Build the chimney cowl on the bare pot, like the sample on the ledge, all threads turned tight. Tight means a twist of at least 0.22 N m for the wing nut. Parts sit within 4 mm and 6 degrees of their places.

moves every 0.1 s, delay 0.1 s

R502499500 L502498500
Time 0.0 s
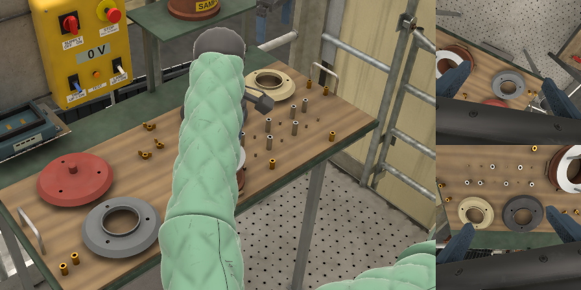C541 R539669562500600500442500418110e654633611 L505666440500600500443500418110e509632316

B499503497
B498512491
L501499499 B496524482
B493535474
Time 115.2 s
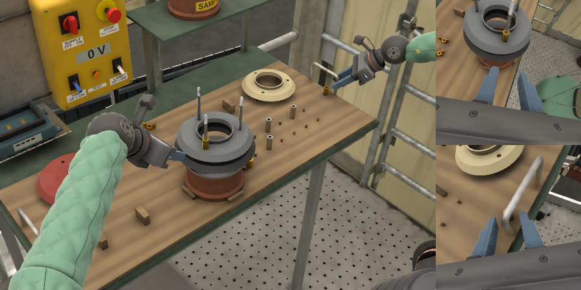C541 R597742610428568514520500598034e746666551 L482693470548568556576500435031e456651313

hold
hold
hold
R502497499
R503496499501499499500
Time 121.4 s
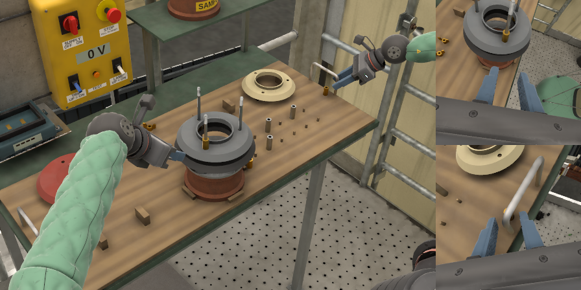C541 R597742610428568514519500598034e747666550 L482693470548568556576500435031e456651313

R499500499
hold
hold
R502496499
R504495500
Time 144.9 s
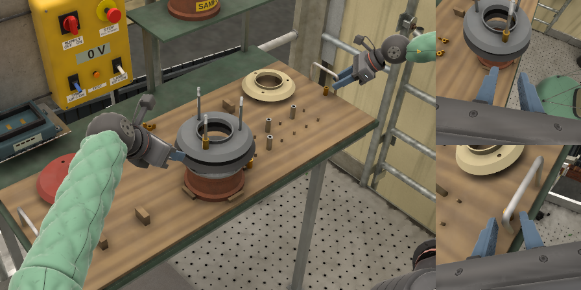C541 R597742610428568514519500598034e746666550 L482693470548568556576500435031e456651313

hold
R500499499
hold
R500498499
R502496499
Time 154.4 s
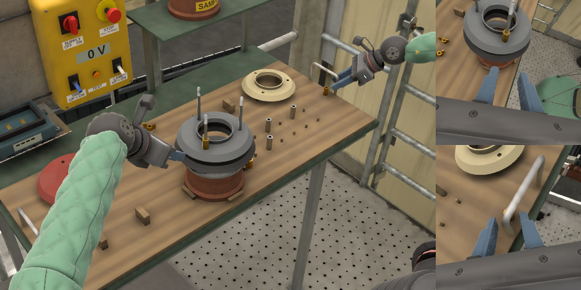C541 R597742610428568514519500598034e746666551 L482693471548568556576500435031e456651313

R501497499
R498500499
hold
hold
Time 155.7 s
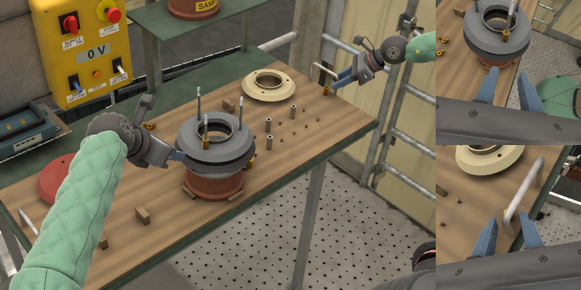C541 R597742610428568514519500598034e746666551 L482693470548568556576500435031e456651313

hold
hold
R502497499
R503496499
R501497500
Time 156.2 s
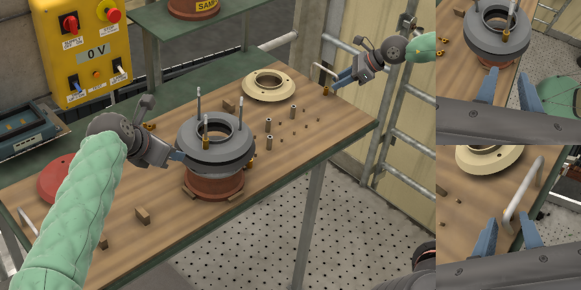C541 R597742610428568514519500598034e746666551 L482693471548568556576500435031e456651313

R498500500
hold
hold
hold
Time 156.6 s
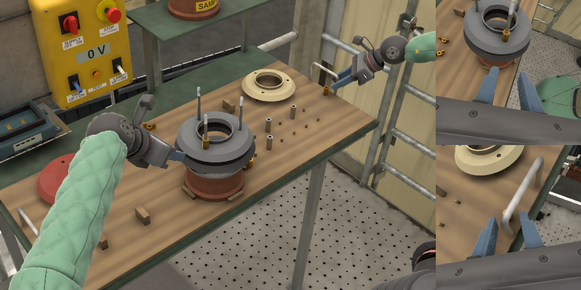C541 R597742611428568514519500598034e746666551 L482693471548568556576500435031e456651313

hold
R502497498
R503496497
R501497498
R498500499
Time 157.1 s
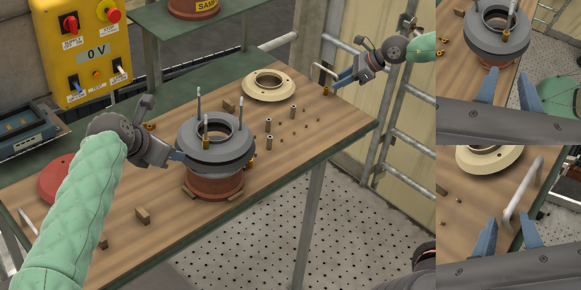C541 R598742610428568514519500598034e746666550 L482693471548568556576500435031e456651313

hold
hold
hold
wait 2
R502497498
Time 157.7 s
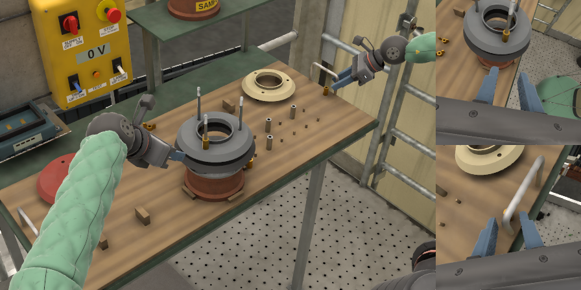C541 R597742610428568514519500598034e746666551 L482693470548568556576500435031e456651313

R503496498
R501497499
R498500499
R497501499
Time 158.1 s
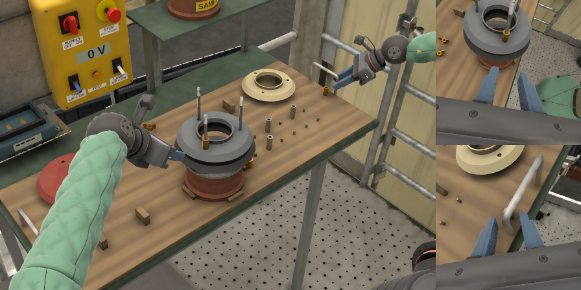C541 R598742610428568514519500598034e747666550 L482693470548568556576500435031e456651313

hold
hold
hold
hold
R502496499
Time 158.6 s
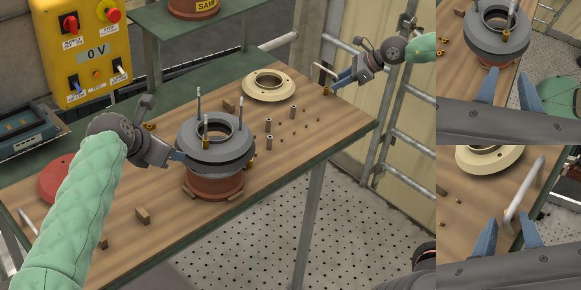C541 R597742610428568514519500598034e746666551 L482693470548568556576500435031e456651313

R503495500
R501497500
R499500500
R498501499
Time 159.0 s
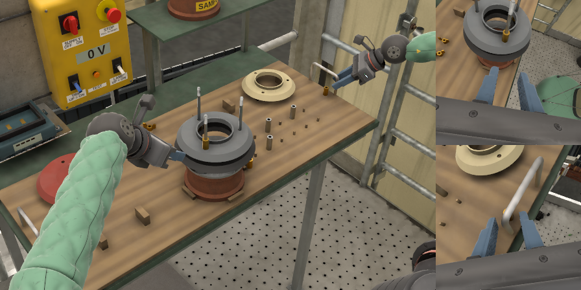C541 R597742610428568514519500598034e746666550 L482693470548568556576500435031e456651313

hold
hold
hold
R502496499
R504495499500499500500
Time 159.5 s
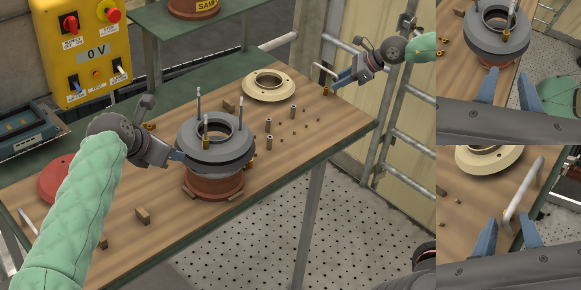C541 R597742610428568514519500598034e746666551 L482693470548568556576500435031e456651313

R502498499
R498501499
hold
R499499499
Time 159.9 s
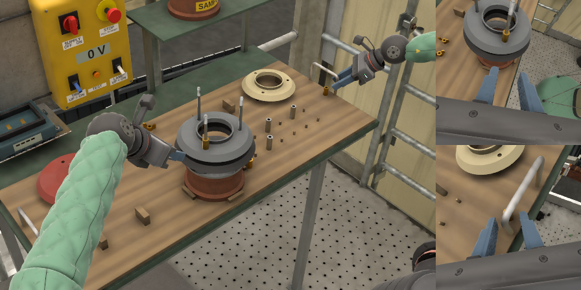C541 R597742610428568514518500598034e746666551 L482693470548568556576500435031e456651313

hold
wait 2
R502497499
R503496499
R501497499500501500500
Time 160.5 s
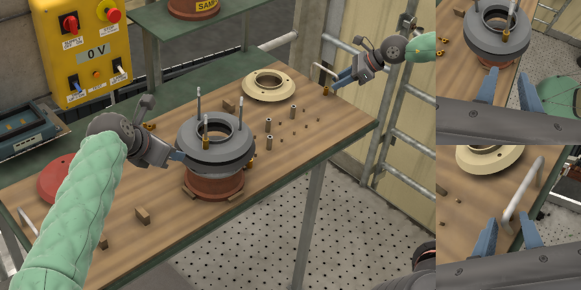C541 R597742610428568514518500598034e746666551 L482693471548568556576500435031e456651313

R498500499
R498500499500500500500
hold
hold
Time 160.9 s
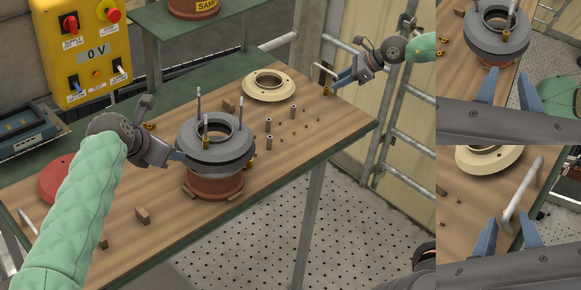C541 R597742610428568514519500598034e746666551 L482693470548568556576500435031e456651313

hold
R502497498
R502496498
R500498498
R498500499
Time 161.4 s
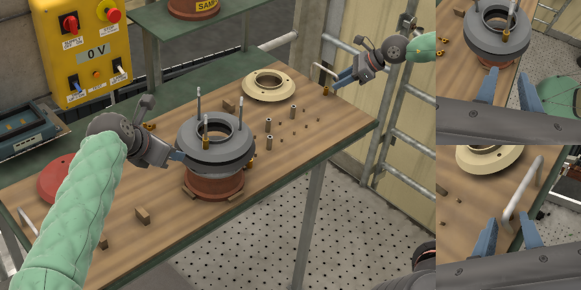C541 R597742610428568514519500598034e746666550 L482693471548568556576500435031e456651313

hold
R499499499
hold
hold
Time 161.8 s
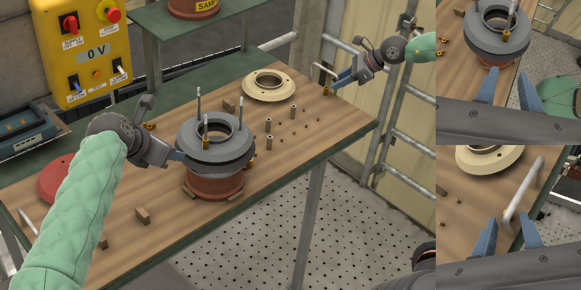C541 R597742610428568514519500598034e746666551 L482693471548568556576500435031e456651313

R503496499
R504495499
R501498500
R498500500
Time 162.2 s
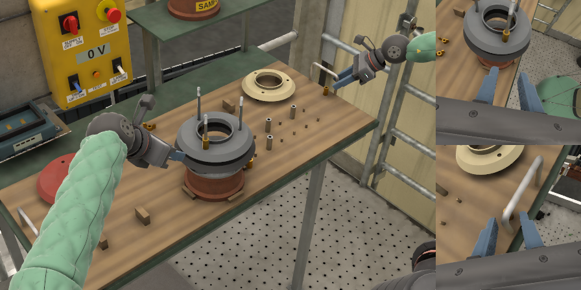C541 R598741610428568514519500598034e747666550 L482693470548568556576500435031e456651313

R497501499
R499499499
hold
hold
hold
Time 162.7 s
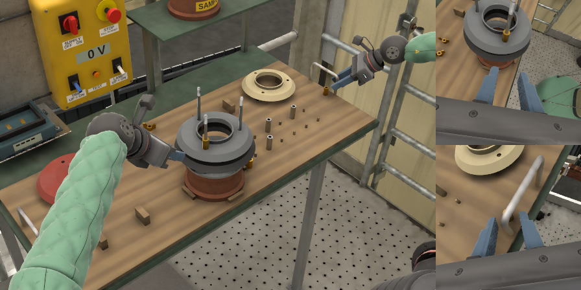C541 R597742610428568514519500598034e746666551 L482693471548568556576500435031e456651313

hold
R502497498
R503496497
R501497498
R498500499
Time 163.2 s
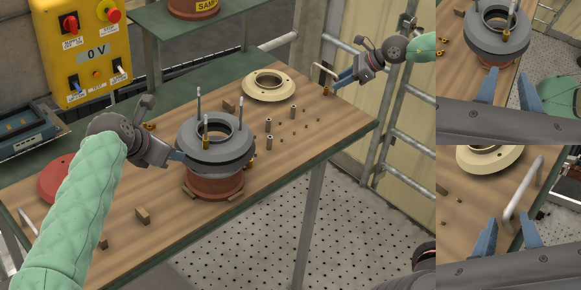C541 R598742610428568514519500598034e747667550 L482693471548568556576500435031e456651313

hold
hold
R500498499
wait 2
R502496499
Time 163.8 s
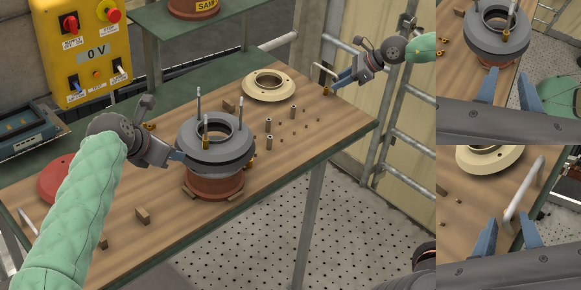C541 R597742610428568514519500598034e746667551 L482693470548568556576500435031e456651313

R503495499
R501498499e495495503
R498501499e492497505
Re492500505
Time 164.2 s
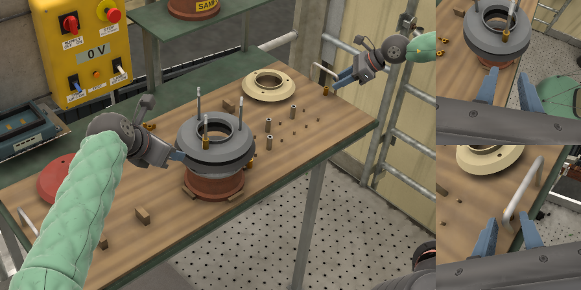C541 R597742610428568514519500598034e746666550 L482693470548568556576500435031e456651313

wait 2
R500498499
R500498499
R502497498
R503496498
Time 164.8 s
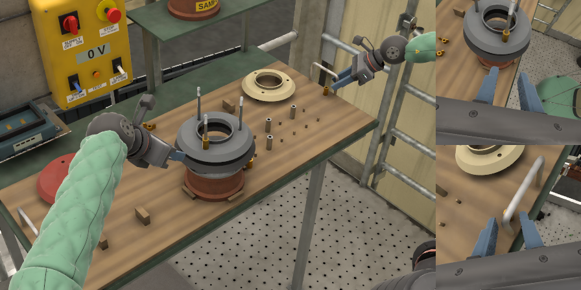C541 R597742610428568514519500598034e746666551 L482693470548568556576500435031e456651313

R501497499
R498500499
hold
hold
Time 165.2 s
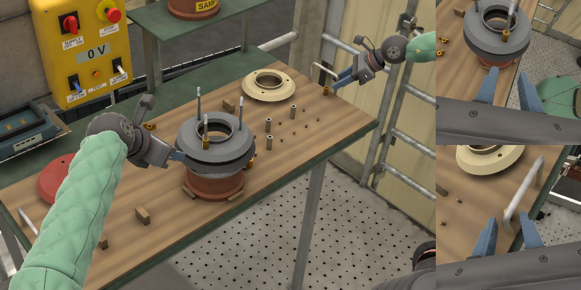C541 R597742610428568514519500598034e746666551 L482693470548568556576500435031e456651313

hold
R500498499
hold
R502497499
R503495499
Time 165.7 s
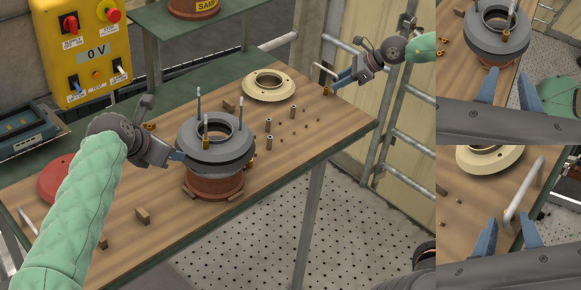C541 R597742610428568514519500598034e746666551 L482693470548568556576500435031e456651313

R501497499
R498500499
R498501499
hold
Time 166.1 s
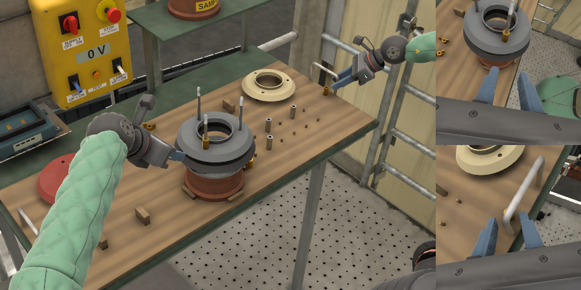C541 R597742610428568514519500598034e746666551 L482693470548568556576500435031e456651313

hold
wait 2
R502496499
R503495500
R501498500
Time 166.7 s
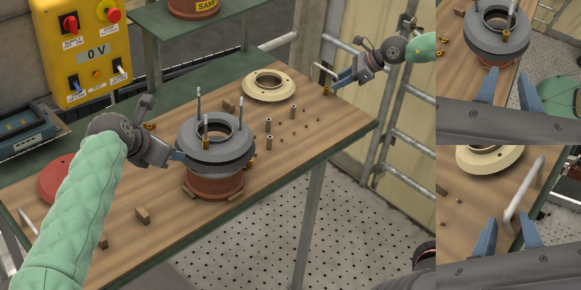C541 R597742610428568514519500598034e746666551 L482693471548568556576500435031e456651313

R498501500
hold
hold
hold
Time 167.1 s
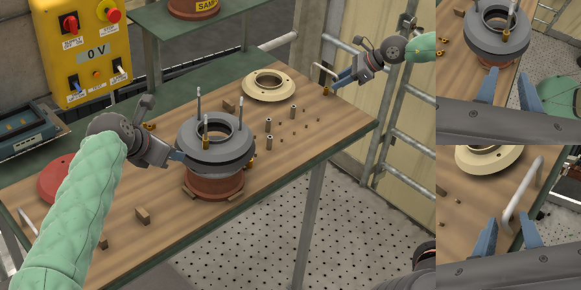C541 R597742611428568514519500598034e746666551 L482693471548568556576500435031e456651313

hold
hold
R501497498
R502495497
R501497498
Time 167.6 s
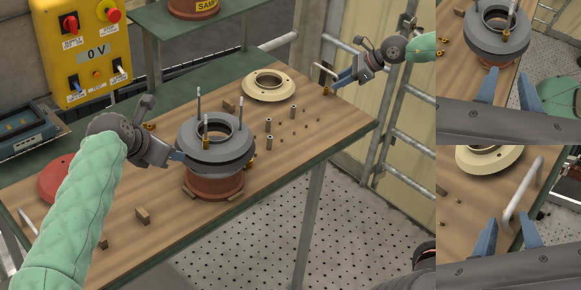C541 R597742610428568514519500598034e746666551 L482693471548568556576500435031e456651313

R498500499
hold
hold
hold
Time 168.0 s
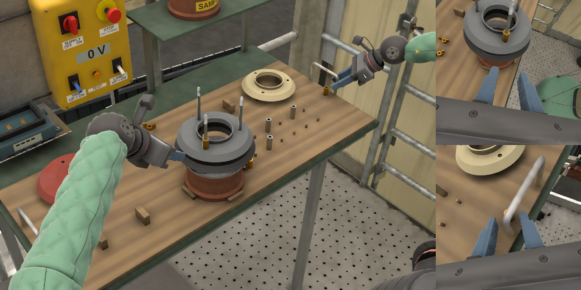C541 R597742610428568514519500598034e746666551 L482693471548568556576500435031e456651313

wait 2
R502497499
R503496498501501500500
R501498498
R498500499500500500500
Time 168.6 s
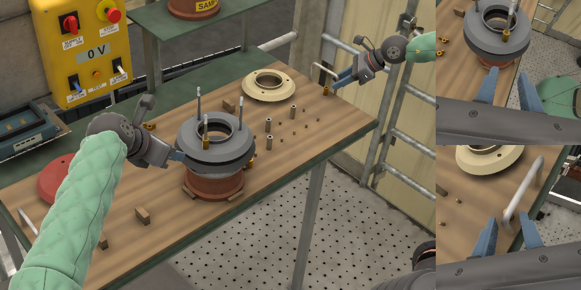C541 R597742610428568514519500598034e747666550 L482693471548568556576500435031e456651313

hold
hold
hold
hold
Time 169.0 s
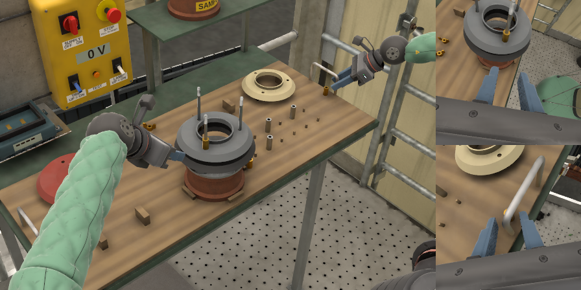C541 R597742610428568514520500598034e746666551 L482693471548568556576500435031e456651313

hold
R502497499
R503496498
R501498499
R498500499
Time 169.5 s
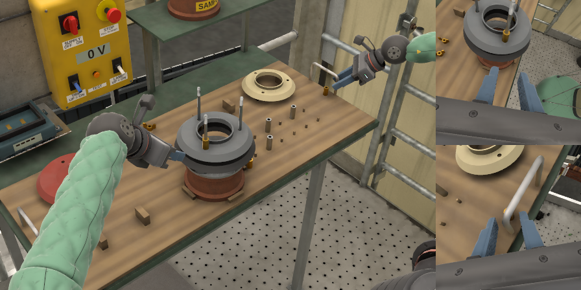C541 R598741610428568514520500598034e747666550 L482693471548568556576500435031e456651313

R498501499
hold
hold
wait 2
R502496499
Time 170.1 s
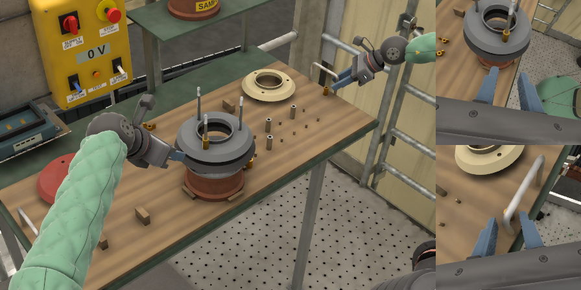C541 R597742610428568514520500598034e746666551 L482693471548568556576500435031e456651313

R503495499
R501497499
R498500499
R497501499
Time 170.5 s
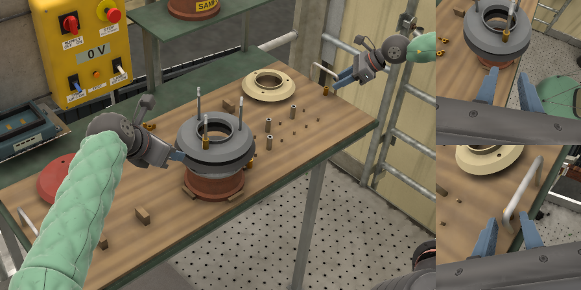C541 R598741610428568514520500598034e747666550 L482693471548568556576500435031e456651313

hold
hold
hold
hold
R502496499
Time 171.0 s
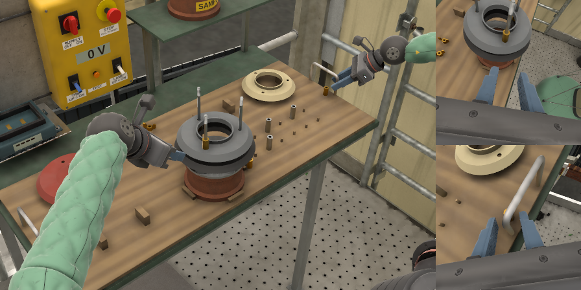C541 R597742610428568514520500598034e746666551 L482693470548568556576500435031e456651313

R503495500
R501497500
R498501500e492497505
Re492497505
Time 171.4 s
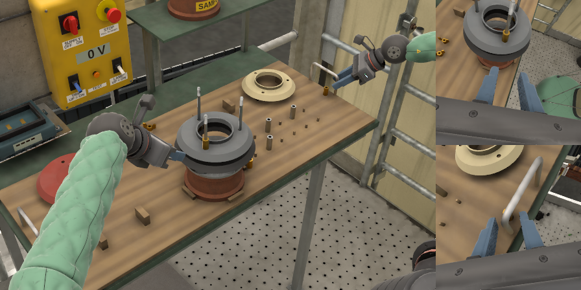C541 R597742610428568514520500598034e747666550 L482693470548568556576500435031e456651313

hold
hold
hold
R502496498
R503495497
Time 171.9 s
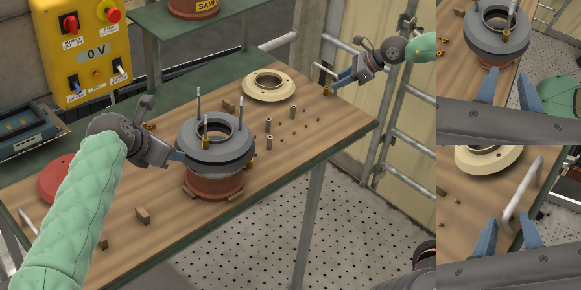C541 R597742611428568514520500598034e746666551 L482693471548568556576500435031e456651313

R501497498
R498500499
R497501499
hold
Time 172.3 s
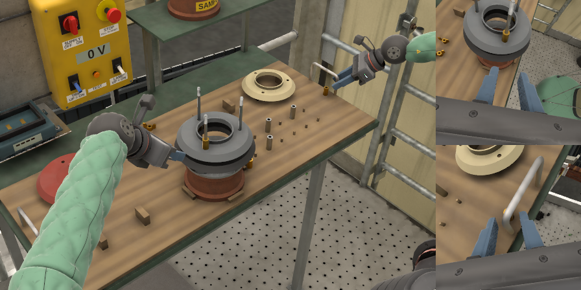C541 R597742610428568514520500598034e746666551 L482693470548568556576500435031e456651313

hold
hold
hold
R502497499
R503496499
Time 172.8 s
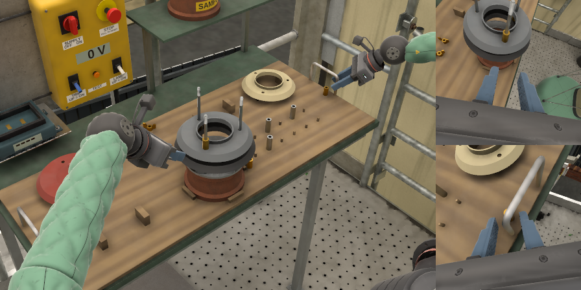C541 R597742610428568514520500598034e746666551 L482693470548568556576500435031e456651313

R501497499
R498500499
hold
hold
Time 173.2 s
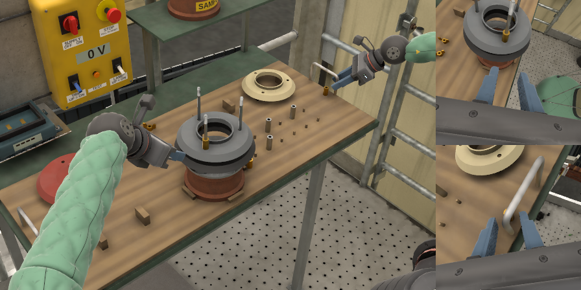C541 R597742610428568514520500598034e746666551 L482693470548568556576500435031e456651313

hold
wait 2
R502497499
R503496499
R501497500
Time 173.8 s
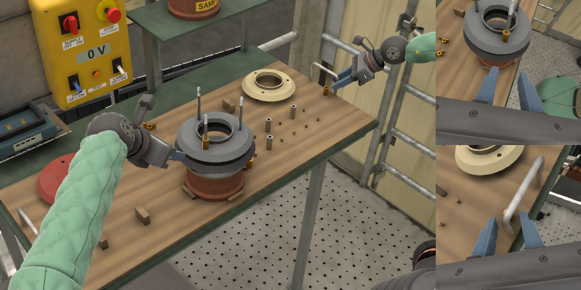C541 R597742610428568514520500598034e746666551 L482693470548568556576500435031e456651313

R498500500
hold
hold
hold
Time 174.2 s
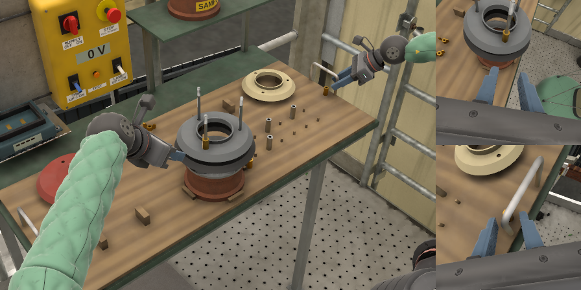C541 R597742610428568514520500598034e746666551 L482693471548568556576500435031e456651313

hold
hold
R502497498
R503496497
R501497498
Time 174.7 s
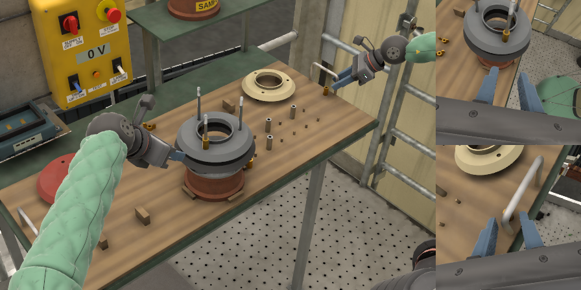C541 R597742610428568514520500598034e746666551 L482693471548568556576500435031e456651313

R498500499
R497500499500499500500
R499499499
hold
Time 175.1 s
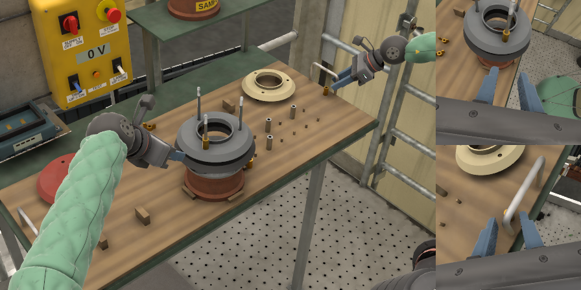C541 R597742610428568514519500598034e746666551 L482693471548568556576500435031e456651313

hold
hold
hold
R502497499
R503496499
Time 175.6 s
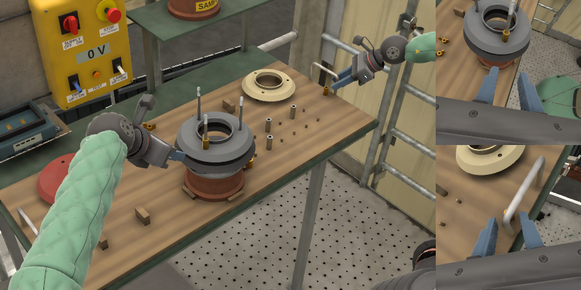C541 R597742610428568514519500598034e746666551 L482693470548568556576500435031e456651313

R501498499
R498500500
R498501500
hold
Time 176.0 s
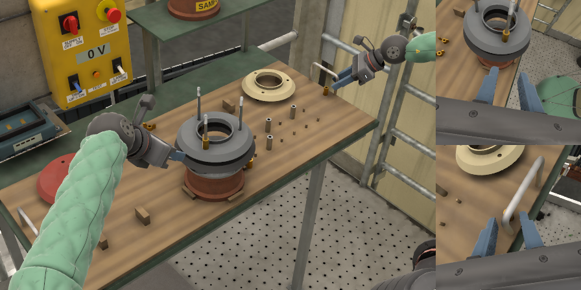C541 R597742610428568514519500598034e746666551 L482693470548568556576500435031e456651313

hold
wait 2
R502496498
R503495497
R501497498500501500500
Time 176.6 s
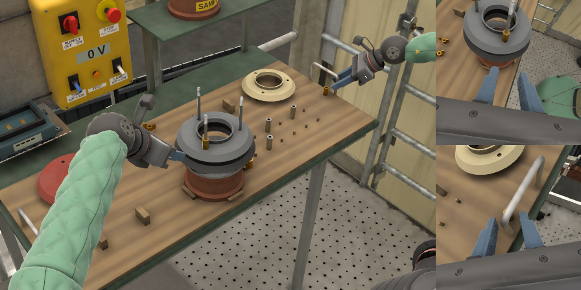C541 R597742610428568514519500598034e746666551 L482693471548568556576500435031e456651313

R498500499
R497501500
hold
hold
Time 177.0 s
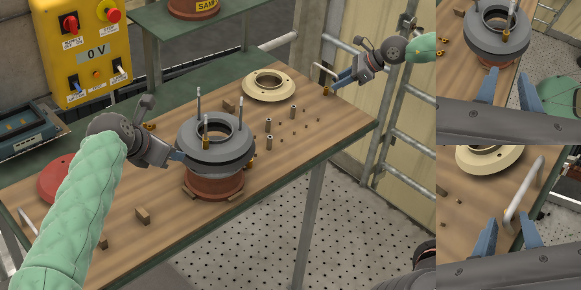C541 R597742610428568514520500598034e746666551 L482693470548568556576500435031e456651313

hold
hold
hold
R502496498
R503495497
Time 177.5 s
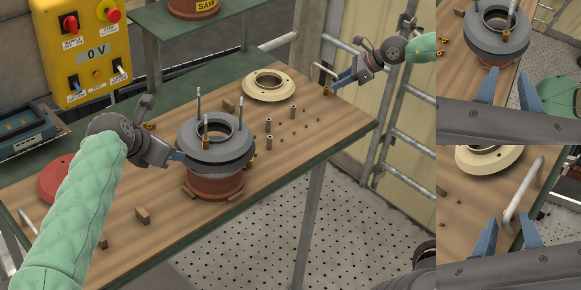C541 R597742610428568514520500598034e746666551 L482693470548568556576500435031e456651313

R501497498
R498500499
hold
hold
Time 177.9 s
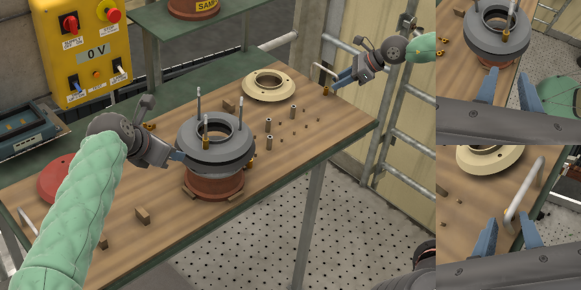C541 R597742610428568514520500598034e746666551 L482693470548568556576500435031e456651313

hold
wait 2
R502497500
R503496500
R501498500
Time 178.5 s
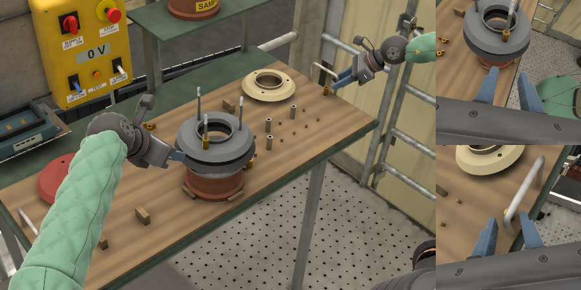C541 R597742610428568514520500598034e746666551 L482693470548568556576500435031e456651313

R498500500
Re489497506
hold
R500498499
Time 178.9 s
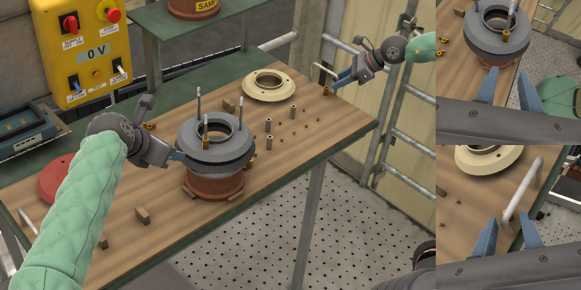C541 R597742610428568514520500598034e746666551 L482693470548568556576500435031e456651313

hold
R501498499
R502496499
R503495498
